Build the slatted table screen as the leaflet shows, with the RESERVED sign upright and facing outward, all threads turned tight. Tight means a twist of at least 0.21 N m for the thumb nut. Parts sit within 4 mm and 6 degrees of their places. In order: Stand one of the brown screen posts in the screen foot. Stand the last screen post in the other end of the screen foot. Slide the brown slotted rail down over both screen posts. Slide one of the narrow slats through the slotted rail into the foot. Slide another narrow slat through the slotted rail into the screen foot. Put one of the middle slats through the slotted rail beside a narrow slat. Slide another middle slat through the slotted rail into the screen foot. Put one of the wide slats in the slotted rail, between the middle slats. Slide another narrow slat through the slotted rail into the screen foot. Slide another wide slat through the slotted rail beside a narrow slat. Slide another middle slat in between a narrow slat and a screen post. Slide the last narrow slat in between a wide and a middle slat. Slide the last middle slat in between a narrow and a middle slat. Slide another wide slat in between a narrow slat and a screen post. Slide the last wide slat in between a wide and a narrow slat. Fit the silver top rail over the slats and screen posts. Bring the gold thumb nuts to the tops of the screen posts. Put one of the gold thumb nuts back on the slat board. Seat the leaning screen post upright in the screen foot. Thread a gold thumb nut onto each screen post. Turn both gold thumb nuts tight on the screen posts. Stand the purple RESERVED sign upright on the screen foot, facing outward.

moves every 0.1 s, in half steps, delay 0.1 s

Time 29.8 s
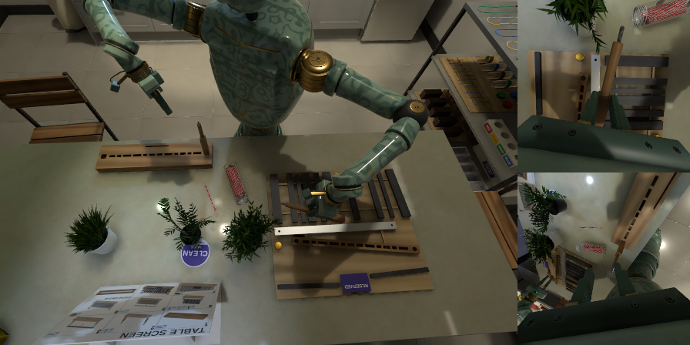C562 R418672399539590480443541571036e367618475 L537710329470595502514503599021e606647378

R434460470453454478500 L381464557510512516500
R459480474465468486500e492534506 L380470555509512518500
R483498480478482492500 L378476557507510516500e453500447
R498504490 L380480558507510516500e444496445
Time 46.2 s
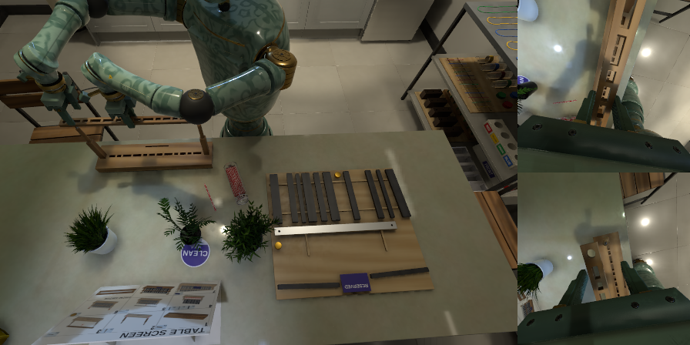C562 R340680398488599500493499600060e361623470 L387683398500600500494500600030e454636372

hold
L501510498
L502524494
L501532496
L501530498499498502500
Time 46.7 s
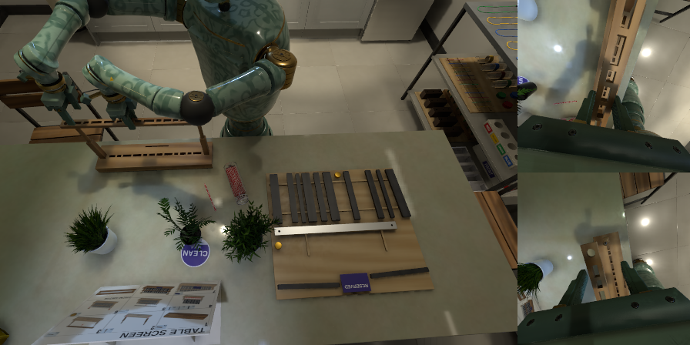C562 R340680398488599500493500600060e361623470 L387686397500600500494500600030e454638372

L502520501
L502506501
hold
hold
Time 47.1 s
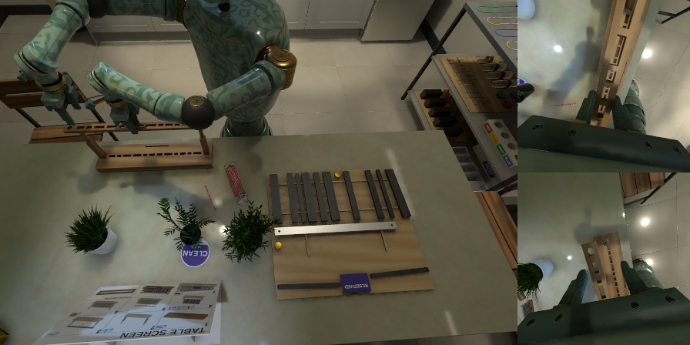C562 R340680398488599500493500600060e361623470 L387691397500600500493500600030e455640371

hold
L499498507
L498500514
L495500525
L491502532500502500500
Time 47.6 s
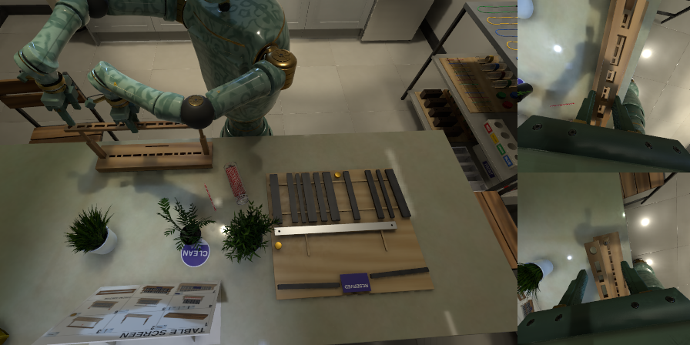C562 R340680398488599500493499600060e361623470 L386691399500600500493500600030e454640372

L490500531
L492500525
L497500513
L500500506
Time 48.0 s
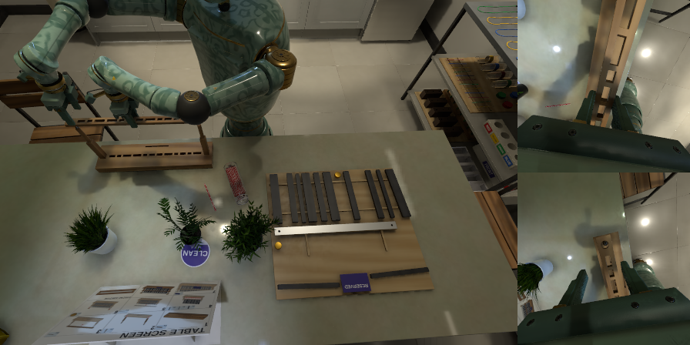C562 R340680398488599500493499600060e361623470 L384691404500600500494500600030e451640375

hold
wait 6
L500498500500502500500
L500500500
L502506501
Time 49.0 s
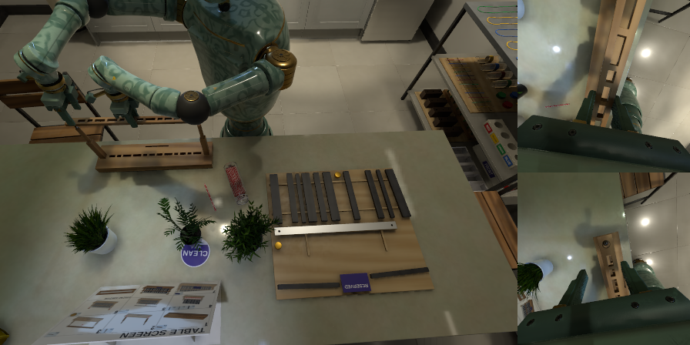C562 R340680398488599500493500600060e361623470 L384691405500600500494500600030e451640375

L502514501
L502520501
L502522501
L502524501
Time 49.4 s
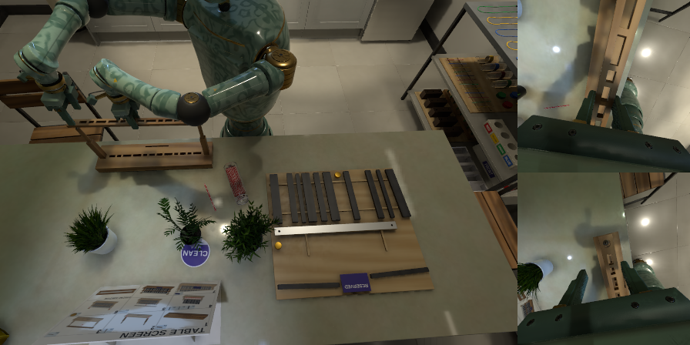C562 R340680398488599500493500600060e361623470 L384694405500600500494500600030e451642375

L502524501
L502520501
L501514498
hold
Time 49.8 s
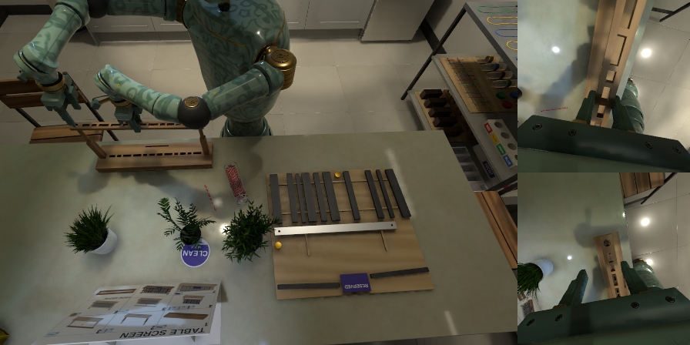C562 R340680398488599500493500600060e361623470 L384699405499600500494500600030e451646375

L502502501
L502500501
hold
L502500501
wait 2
L502496501
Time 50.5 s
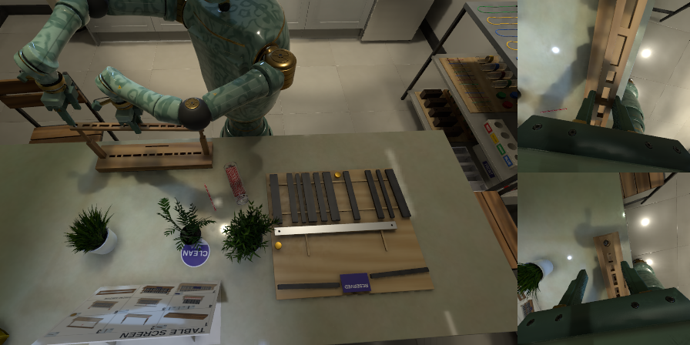C562 R340680398488599500493499600060e361623470 L384701404499600500494500600030e451646375

L502494501
L502492501
L500492500501500498500
L501494498
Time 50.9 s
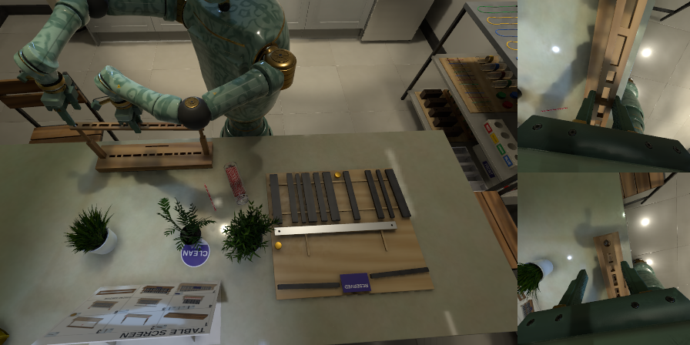C562 R340680398488599500493499600060e361623470 L384700405500600500494500600030e451646375

L501496498500498500500
L501500498498498499500
L503502500
L502504501500500497500
